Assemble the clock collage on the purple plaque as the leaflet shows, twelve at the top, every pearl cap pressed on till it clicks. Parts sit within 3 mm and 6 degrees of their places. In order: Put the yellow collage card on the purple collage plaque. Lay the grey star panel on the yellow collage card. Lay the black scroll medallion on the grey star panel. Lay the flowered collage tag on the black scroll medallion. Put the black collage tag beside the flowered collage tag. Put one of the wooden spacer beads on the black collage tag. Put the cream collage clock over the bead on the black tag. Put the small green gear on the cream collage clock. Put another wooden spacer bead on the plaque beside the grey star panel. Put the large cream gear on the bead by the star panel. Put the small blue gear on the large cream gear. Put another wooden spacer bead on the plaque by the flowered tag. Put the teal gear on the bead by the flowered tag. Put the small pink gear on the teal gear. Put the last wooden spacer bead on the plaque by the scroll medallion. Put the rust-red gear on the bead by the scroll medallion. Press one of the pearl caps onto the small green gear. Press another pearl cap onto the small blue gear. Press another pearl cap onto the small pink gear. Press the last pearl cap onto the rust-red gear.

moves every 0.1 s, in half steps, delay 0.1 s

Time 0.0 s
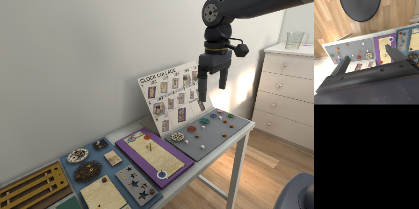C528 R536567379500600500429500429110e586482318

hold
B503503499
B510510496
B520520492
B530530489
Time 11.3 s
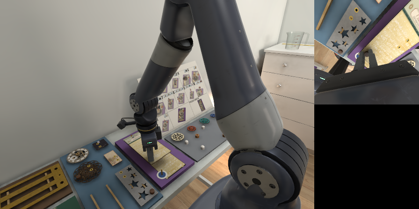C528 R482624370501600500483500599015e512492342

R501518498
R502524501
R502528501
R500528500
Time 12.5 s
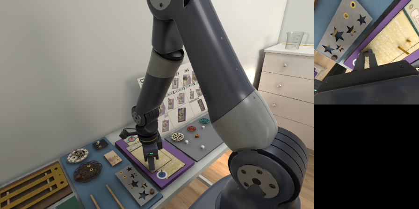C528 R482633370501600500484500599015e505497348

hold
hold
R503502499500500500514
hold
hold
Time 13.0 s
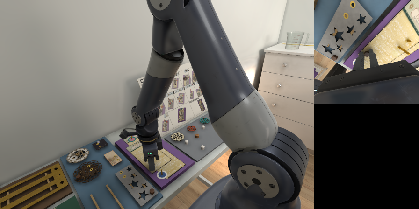C528 R482634370501600500484500599029e505498348

R500498500
hold
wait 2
R502486497
R502474488500496500500
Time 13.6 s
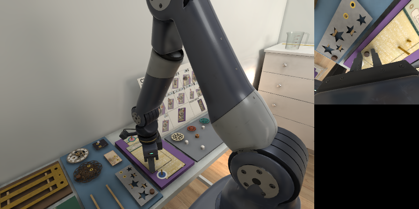C528 R482633370501600500484500599029e506497348

R503472467500478500500
R501478445500458500500
R503486435500446500500
R503492435499440502500
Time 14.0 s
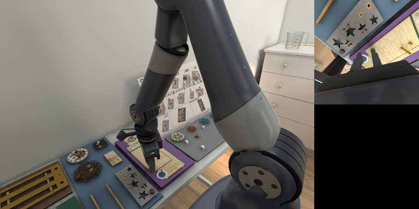C528 R482628359501600500457500590029e509492339

R503496435497440501500
R503496437498446499500
R503496451500464500500
R503498467499480502500
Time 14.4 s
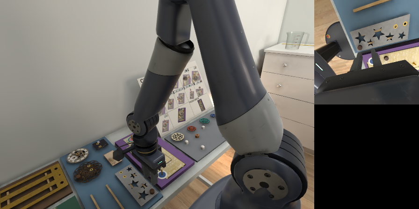C528 R482627347501600500426500568029e509490332

R502498485499490502500
hold
hold
hold
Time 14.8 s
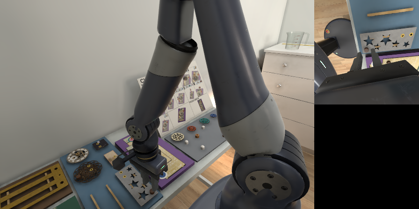C528 R483627345500600500423500564029e509490331

hold
hold
R500500500
hold
R500500500
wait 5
R503510499
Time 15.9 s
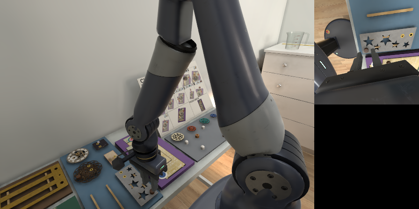C528 R482627345500600500423500564029e509490331

R504520500
R503526502
R503528502
R503522499
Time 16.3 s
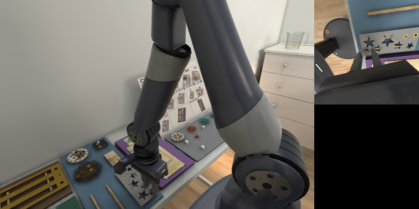C528 R483632345500600500423500564029e504493334

R503514499
hold
hold
hold
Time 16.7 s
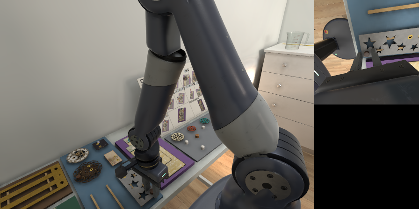C528 R483634345500600500423500564029e502494335

R502500501500500500472
hold
hold
hold
hold
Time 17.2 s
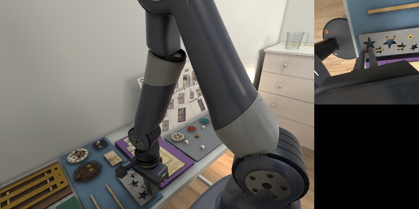C528 R483634345500600500423500564015e502494335

hold
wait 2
R500484500
R502466501
R508446507
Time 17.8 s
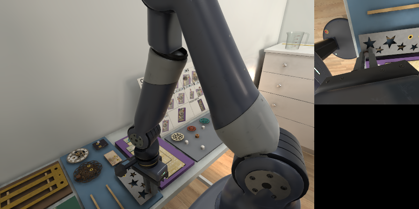C528 R483629345500600500423500564015e505492333

R515438518
R531452543
R546476568
R558490584
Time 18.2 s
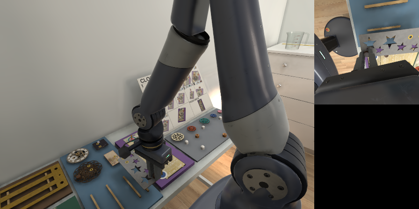C528 R491621356500600499423500564015e518487332

R564496589
R563500587
R558502577
R542500559
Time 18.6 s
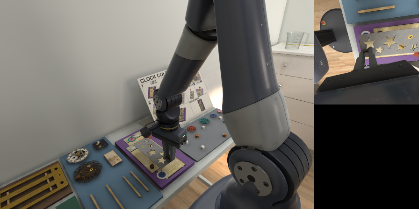C528 R503621373499600499424500564015e524487340

R528500539
R513500517
R504502505
hold
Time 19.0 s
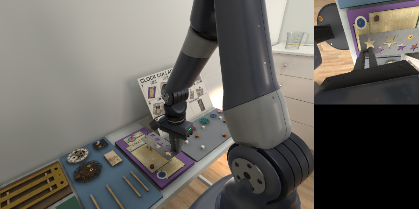C528 R505621376500600500423500564015e526488343

hold
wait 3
R503502499
R501508498
R501510498
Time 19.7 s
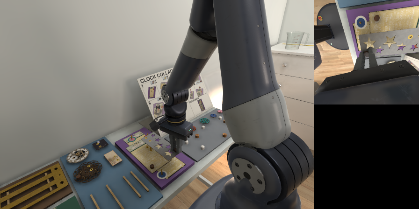C528 R505622376500600500423500564015e525488344

R501510498
R501508498
R500510500
R502514501
